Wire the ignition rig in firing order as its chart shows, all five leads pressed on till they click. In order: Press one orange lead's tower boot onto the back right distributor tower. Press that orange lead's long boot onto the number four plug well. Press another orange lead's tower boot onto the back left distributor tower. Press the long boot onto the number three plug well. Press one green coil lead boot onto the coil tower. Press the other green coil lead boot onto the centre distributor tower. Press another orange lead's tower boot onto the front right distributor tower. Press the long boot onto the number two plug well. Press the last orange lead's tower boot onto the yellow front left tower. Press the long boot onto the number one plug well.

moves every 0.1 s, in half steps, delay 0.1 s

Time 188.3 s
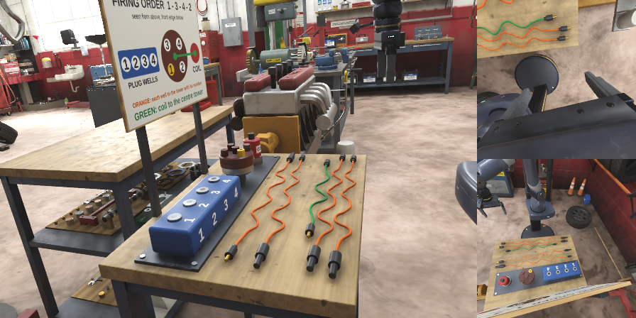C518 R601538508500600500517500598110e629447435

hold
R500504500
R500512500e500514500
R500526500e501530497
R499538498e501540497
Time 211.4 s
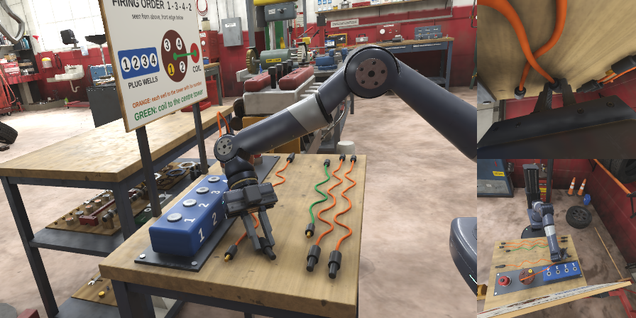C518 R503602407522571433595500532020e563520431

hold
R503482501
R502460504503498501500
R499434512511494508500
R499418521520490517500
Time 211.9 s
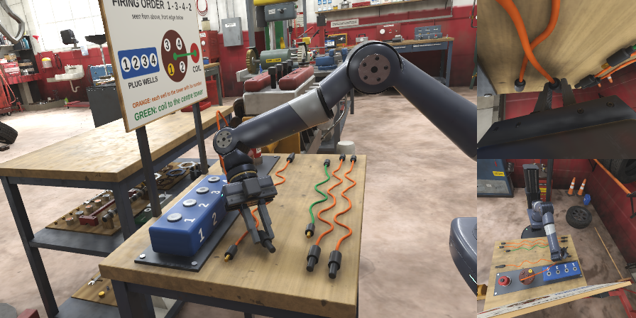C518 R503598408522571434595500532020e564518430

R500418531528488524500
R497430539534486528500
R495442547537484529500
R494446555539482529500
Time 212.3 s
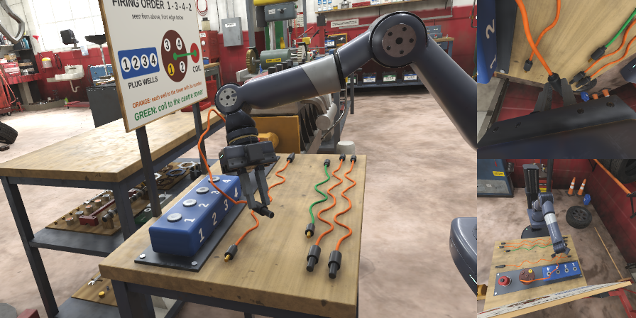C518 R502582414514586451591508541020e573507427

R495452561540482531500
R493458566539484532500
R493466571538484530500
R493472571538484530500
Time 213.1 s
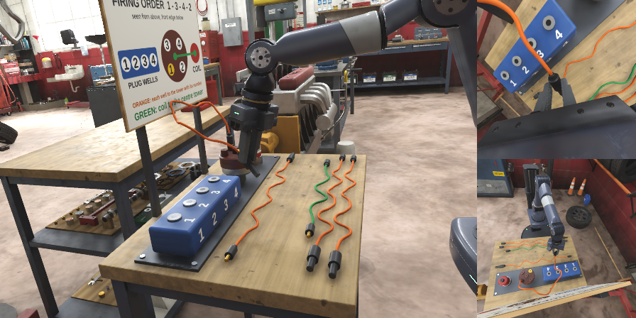C518 R497565444473596507569514571020e593491423

R473480567539484532500
R463482565539484532500
R447488560538484530500
R432496552534484528500
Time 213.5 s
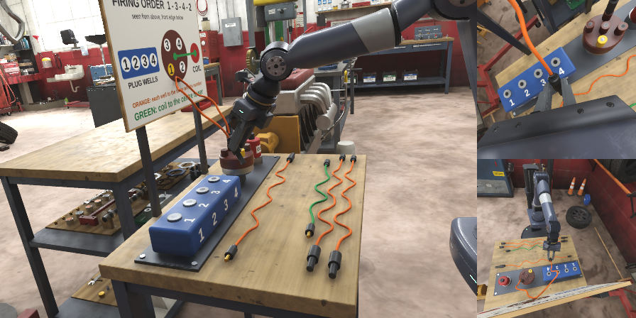C518 R490561459450582528557506582020e598489423

R428514543523490520500
R437528534512496510500
R459532521
R482526509501500502500
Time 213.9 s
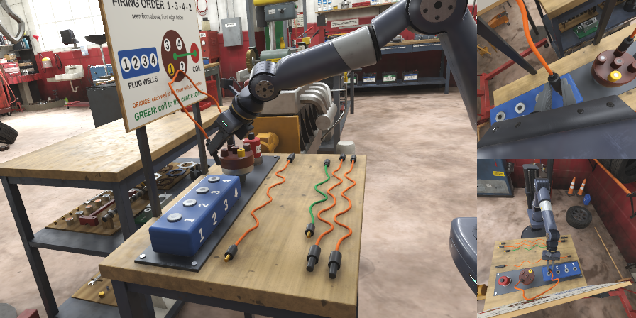C518 R475565467440571536551500586020e589494426

R495516503
R498508501
hold
hold
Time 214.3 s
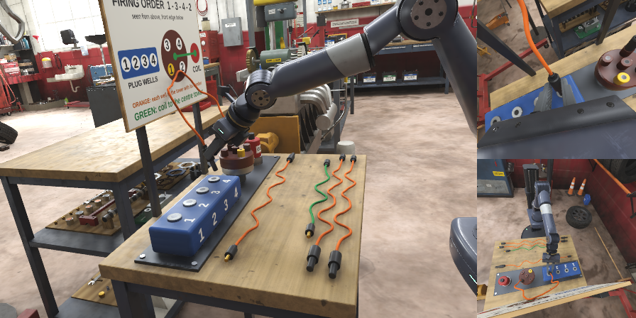C518 R474568468439571536551500586020e586496427

R503498501
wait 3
R503500501503500510500
R504500500507500519500
R506500499508500521500
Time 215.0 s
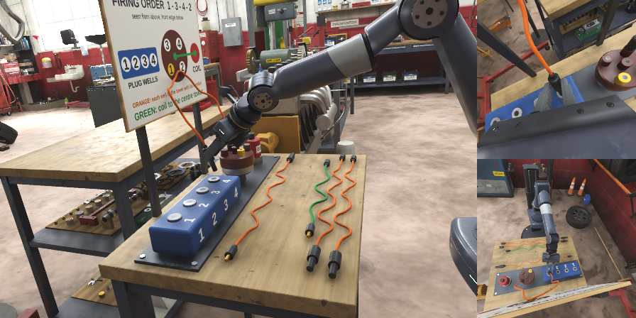C518 R474569468436567537551501586020e586496427

R505498497508500521500
R504500500507500519500
R504502500507500519500
R504502500506500517500
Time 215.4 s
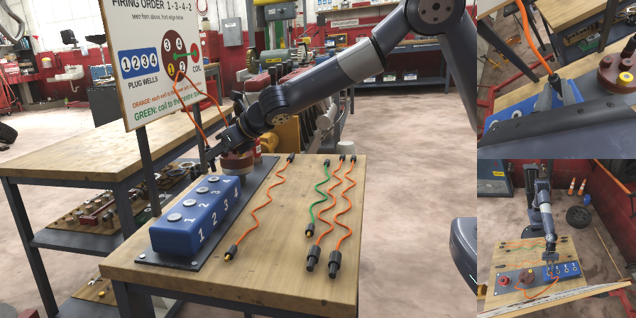C518 R475569468428556541551503586020e589494426

R504500498505500515500
R504500498505500515500
R501506497
R499510498
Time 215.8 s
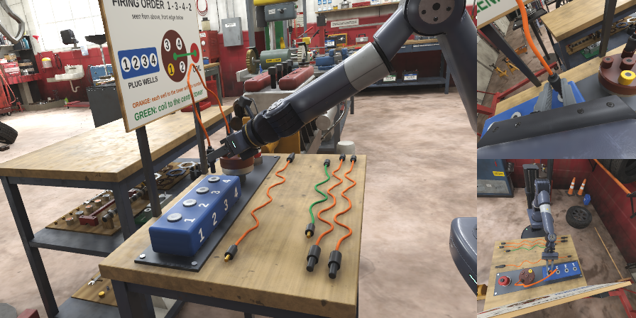C518 R475570468422545543550505586020e588494426

R500512500
R503514501
R503514501
R503512501
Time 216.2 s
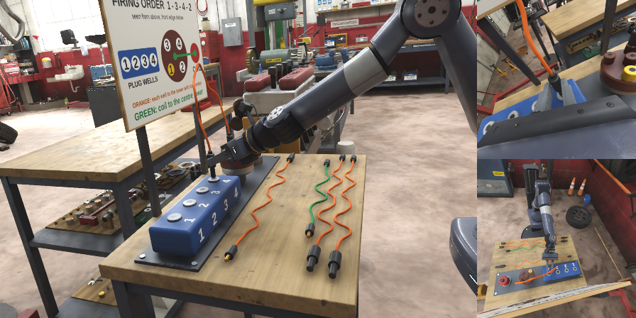C518 R475573467421545543550505586020e587495426

R503514501
R502514499
R500510500
hold
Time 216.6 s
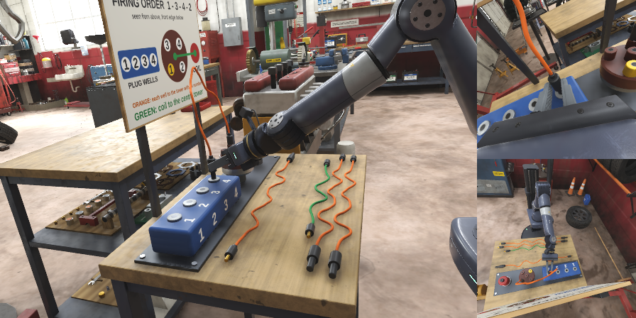C518 R475576468422544543550505586020e585497426

hold
hold
hold
hold
R502510499
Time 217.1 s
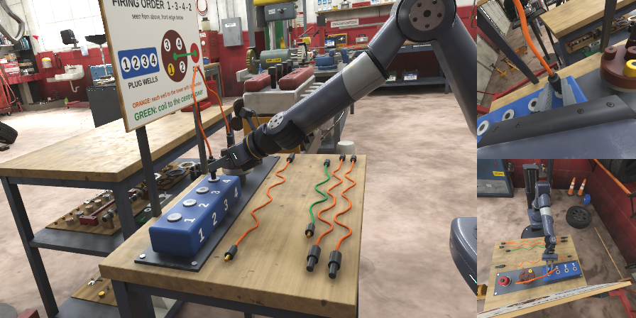C518 R475576468422544543550505586020e585497426

R502520499
R500528500
R500528500
R500534500496500496500
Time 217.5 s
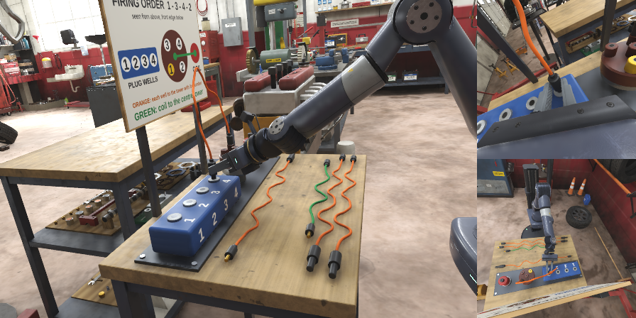C518 R475579468421543544550505586020e584498427

R500538500
R500528500496498493500
R500520500
R500514500496500497500
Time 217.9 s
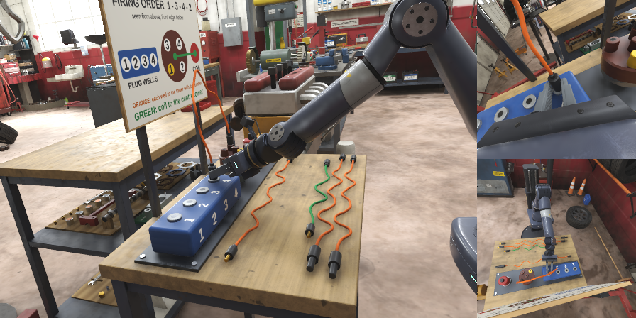C518 R475581468421544544551505586020e582499427

R502506499497500499500
R502502499
R502498499498500501500
R502496499
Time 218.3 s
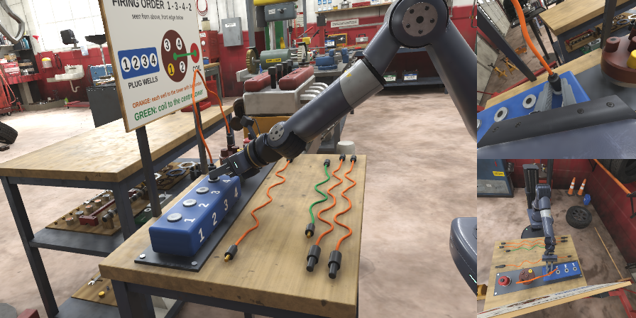C518 R475581468421544544550505586020e582499427

hold
hold
hold
hold
R502496499500498500511
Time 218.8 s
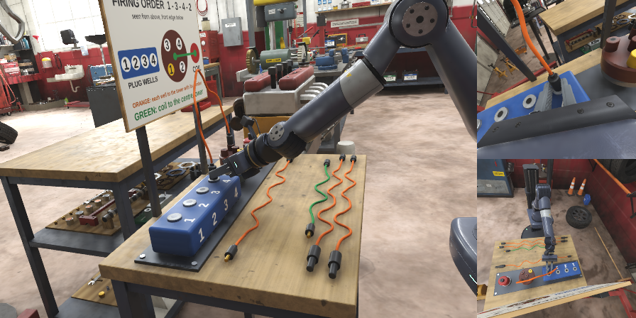C518 R475581468421544544551505586020e582499427

hold
hold
hold
R504498500
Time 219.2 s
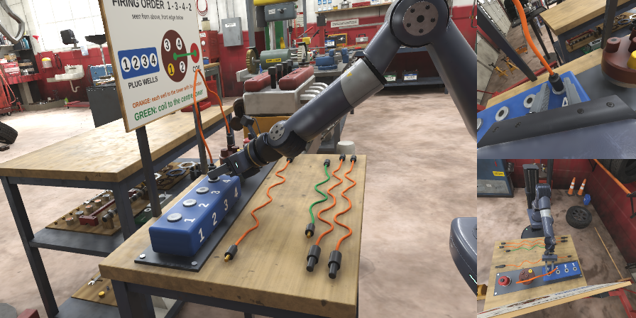C518 R475581467421544543550505587031e583499427

R510494497
R518488491
R529482483
R538474474497508504503
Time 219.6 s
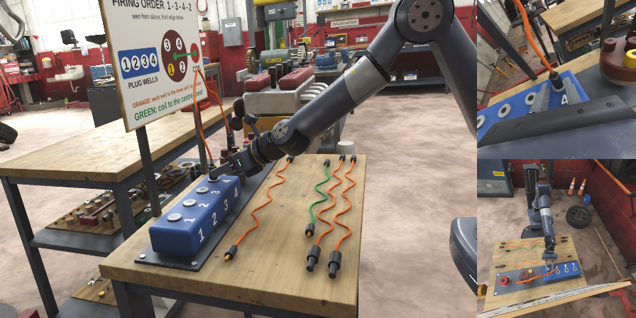C518 R478580466421544543550505587031e584497426

R546468468490522507500
R545470469487532509500
R536478473482540509500
R526484476479544508500
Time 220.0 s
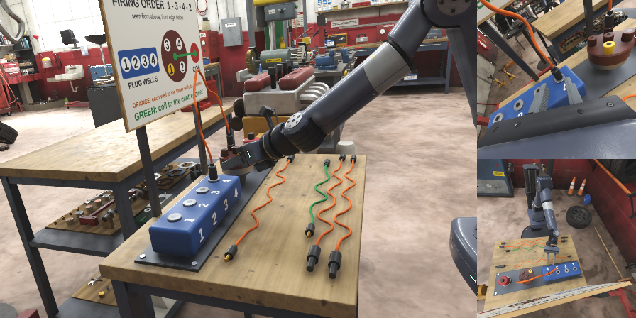C518 R487573459427543553564514576034e592492421

R524486477478546505500
R524488477474544502500
R522490473472542498500
R520490472470540497500
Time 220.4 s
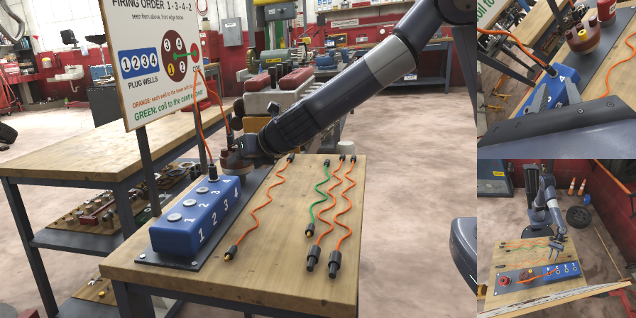C518 R491571455444551565582527550034e593491415

R519492470469538496500
R516494470465536493500
R513496469462534492500
R512498470461530493500
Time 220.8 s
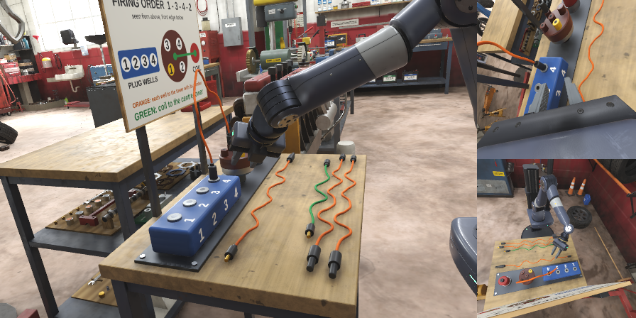C518 R495569448465568564593531517034e591491412

R510500466458528492500
R505502466455524491500
R503504465453520492500
R502506468453516495500
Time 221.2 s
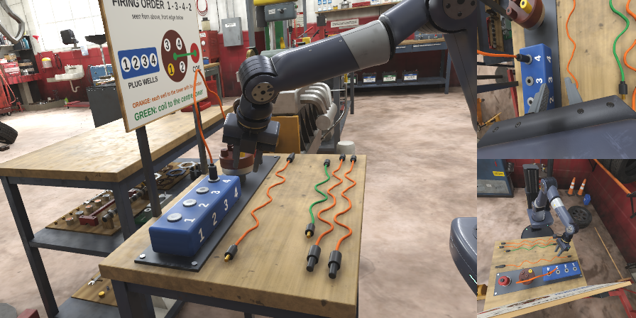C518 R497569439483589542596525485034e588493414

R500508469452514497500
R500510469452512497500
R498514470450510498500
R496516470449506501500
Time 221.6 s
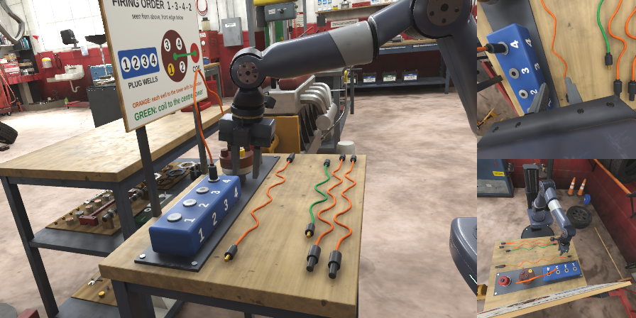C518 R496571432489599508594513468034e586495418

R495516471449504505500
R495518471450502507500
R494522474451500509500
R490524476450498512500
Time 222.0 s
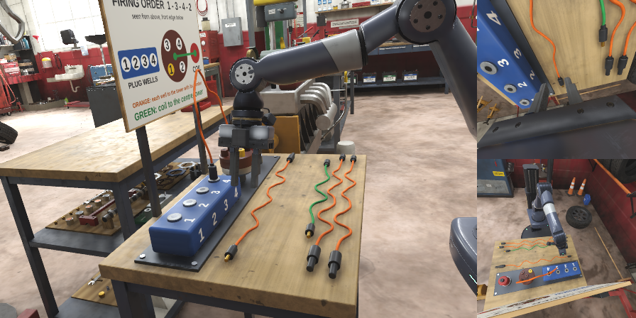C518 R495575426486596476593504463034e584497424

R489524479451498514500
R487528479454498516500
R485532479462498514500
R485532483474500511500
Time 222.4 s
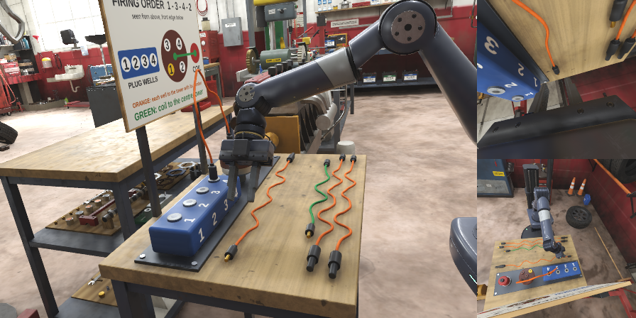C518 R492581421478580444593500464034e580502431

R487528488486500507500
R492516493495500503500
R496508496
hold
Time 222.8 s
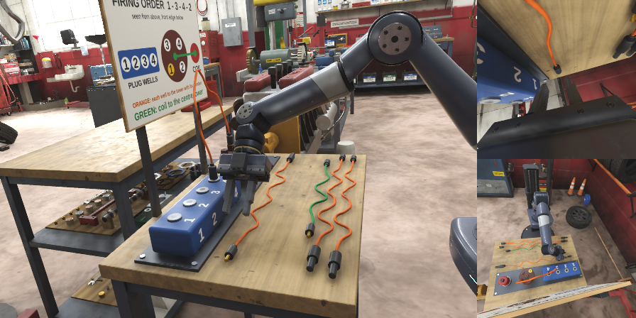C518 R489587418474570434593500464034e576506434

hold
R503498501
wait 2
R500502491
R497508481
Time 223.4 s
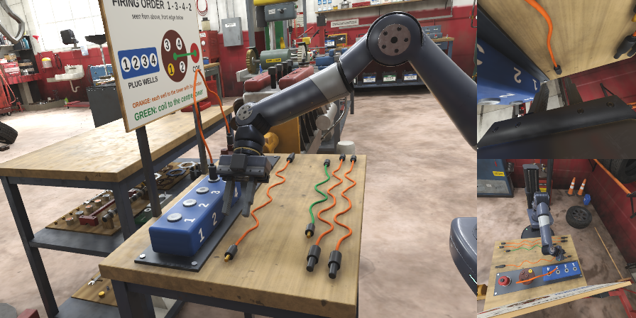C518 R489587418474571434593500464034e575507434

R494518465500498500500
R490528454
R490542454500498500500
R492548462
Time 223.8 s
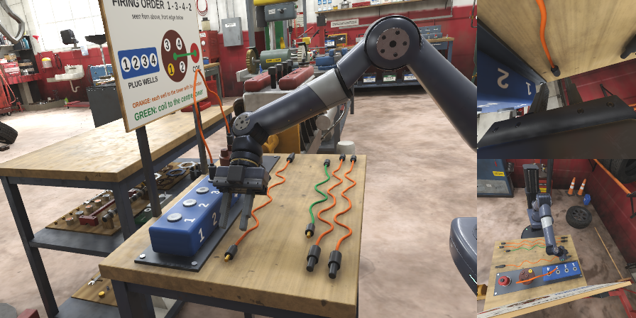C518 R487593410475571434594500465034e573508431

R495540476
R498532487
R500518496
R502510499
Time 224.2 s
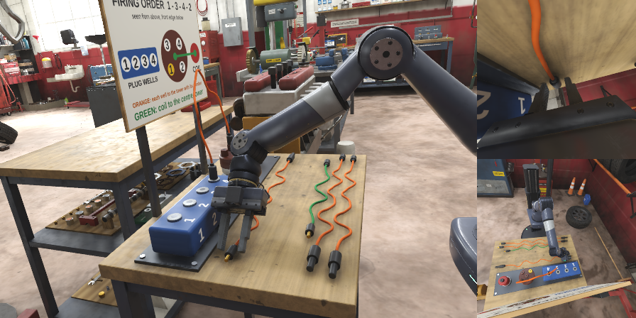C518 R485601405476571434594500465034e569512429

hold
hold
R502498499501500502466
hold
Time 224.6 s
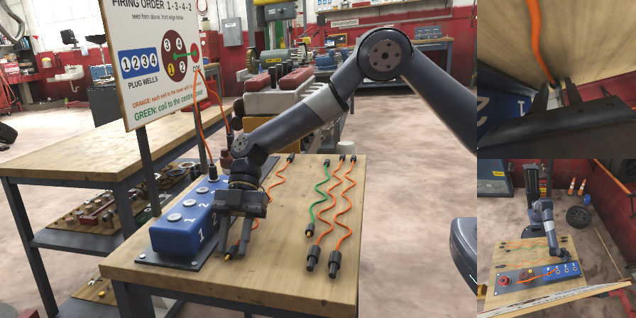C518 R485602405475571434594500465034e568513429

hold
hold
hold
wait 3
R504480500503498501500
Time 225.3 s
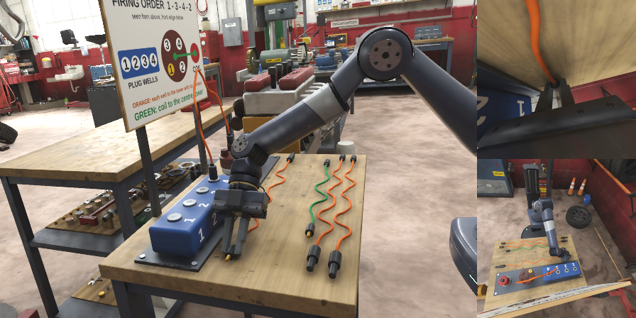C518 R485602405475571434594501465017e568512429

R507460496509498504500
R509432491518498509500
R512410487523496511500
R512394485527496513500
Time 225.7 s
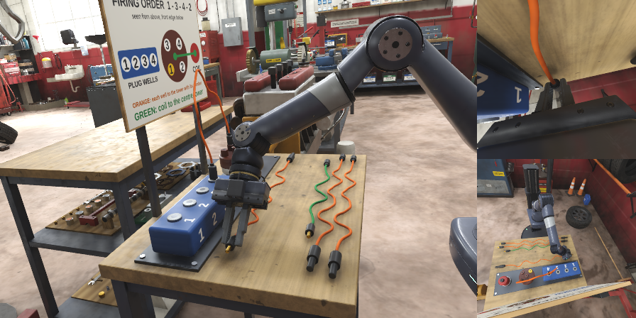C518 R486596404474573437594504466017e573507426

R512388480528494515500
R513386478530494516500
R512386476531494518500
R512386474530492521500
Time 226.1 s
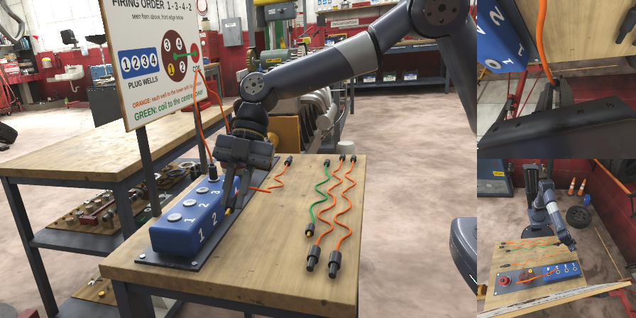C518 R489570400467582454594523473017e588494419

R510386470530490521500
R508388467530490521500
R506388463531488522500
R508392458532486524500
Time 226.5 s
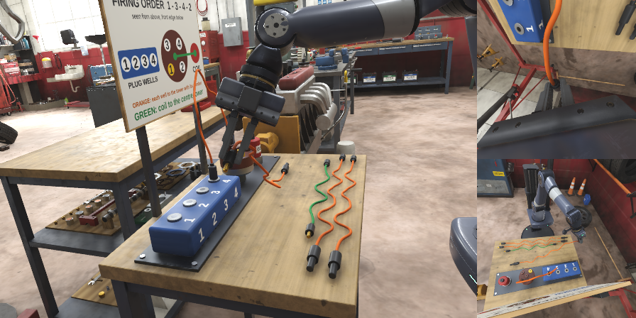C518 R491545393456585472590542487017e601487412

R504396451533486526500
R500404442534484528500
R498414434537480529500
R497432432533480526500
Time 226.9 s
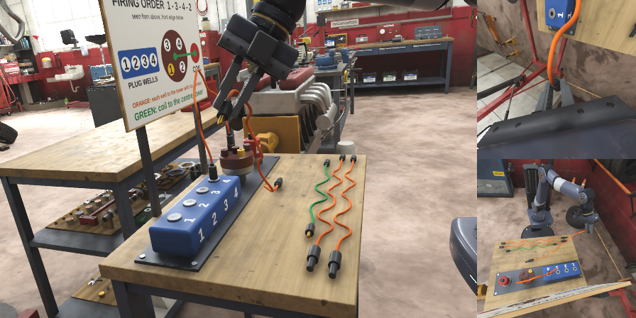C518 R491523382442580487580559511017e608484407

R494448434530482523500
R492466439525484519500
R493478445521486516500
R493484454518488513500
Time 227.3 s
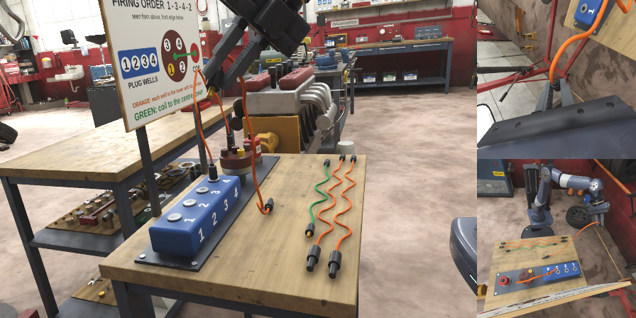C518 R490512369431572496567566533017e608485401

R495490462514490511500
R495494473510492506500
R498496483507494505500
R501498493
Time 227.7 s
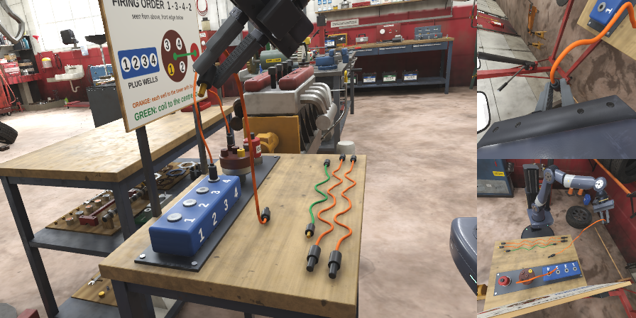C518 R488509358425566498557567548017e606486398

hold
hold
hold
hold
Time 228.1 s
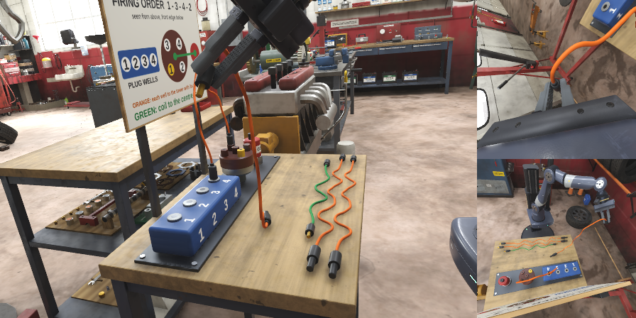C518 R488509357424565498556567549017e606486397

R502498504
R501498506
hold
hold
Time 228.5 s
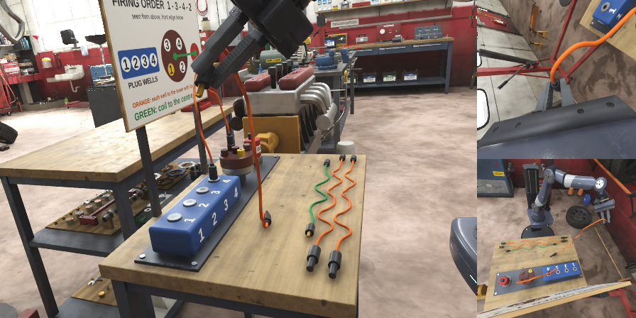C518 R488509358424565498556567549017e606486397

hold
hold
hold
hold
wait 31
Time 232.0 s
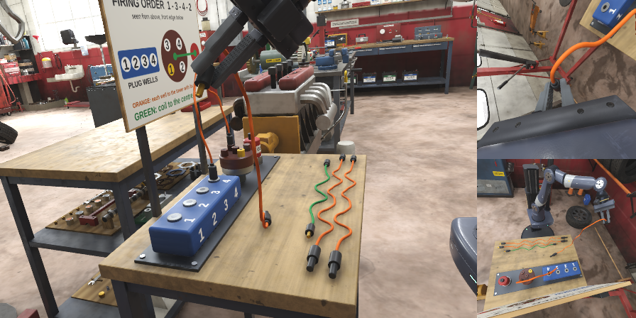C518 R488509358424565498556567549017e606486397

hold
hold
hold
hold
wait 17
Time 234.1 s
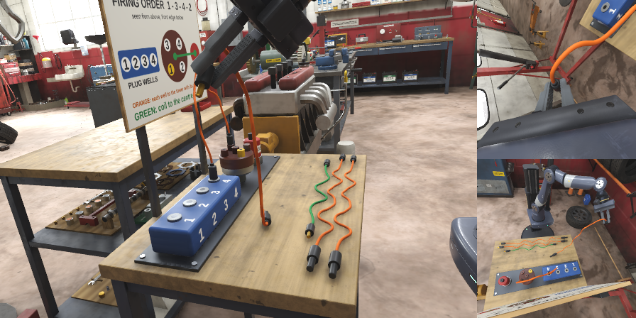C518 R488509358424565498556567549017e606486397

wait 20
R520494499501496493500
R541490497504490485500
R572484500508482476500
R596484503512476467500
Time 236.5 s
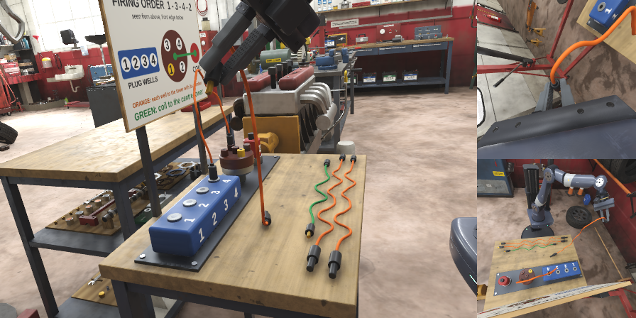C518 R492508357428569496557563552017e608485398

R617480515516474465500
R628480527518472464500
R628482541518474469500
R625484553521476474500
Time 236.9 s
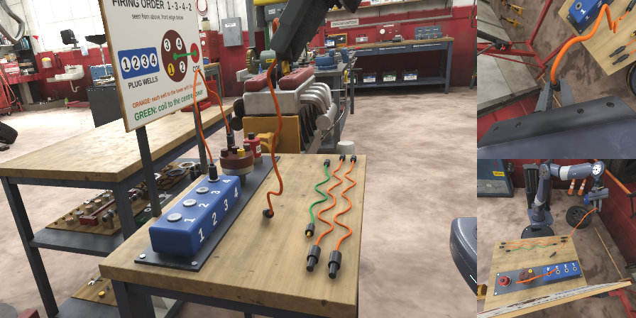C518 R512505359444583493559545567017e617482402

R618486566521476478500
R611488578522476482500
R600492593523476484500
R591494602521474485500
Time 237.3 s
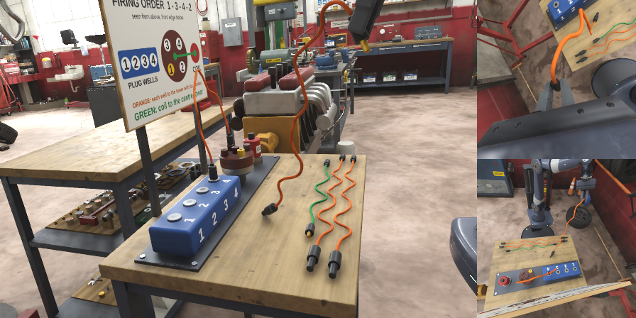C518 R541501373462592498549522584017e632479411

R576496612521474487500
R566496619520474490500
R554500625521474492500
R542502629520474495500
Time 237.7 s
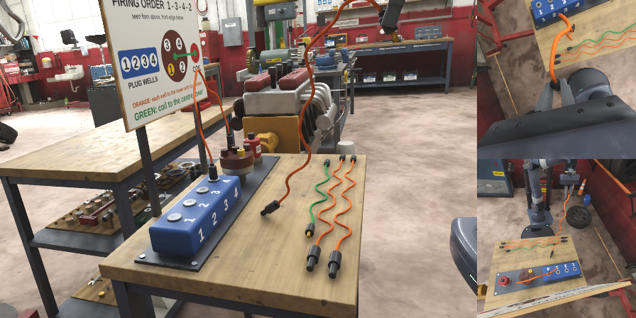C518 R556500393469595504534507594017e649480417

R531506632520474495500
R521510635522474495500
R508516632522474495500
R500518634522474495500
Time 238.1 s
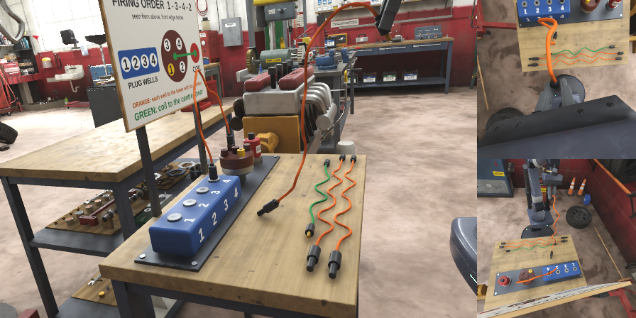C518 R565502424472595512512491599017e658482411

R493522633522474495500
R486524632523474497500
R480526633523472497500
R474530632523474497500
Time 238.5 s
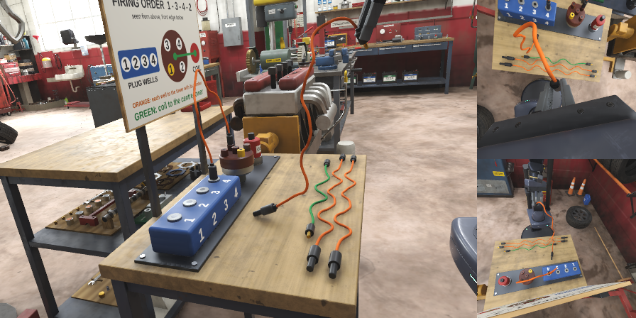C518 R564506452471593520491476597017e652481406

R468532628521476498500
R460538625521476501500
R449544617518480504500
R441548606513484507500
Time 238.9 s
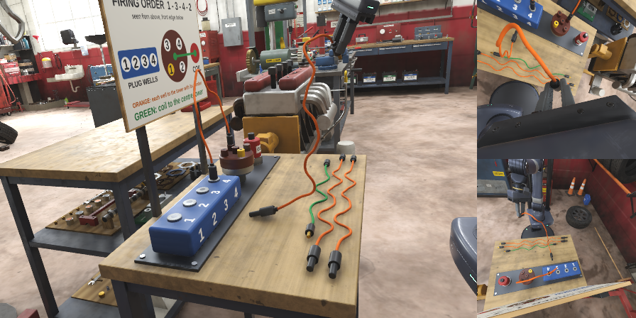C518 R557513479467590528472463588017e640479411

R427558590508490512500
R414566574504496516500
R402572549496504520500
R395574528490510525500
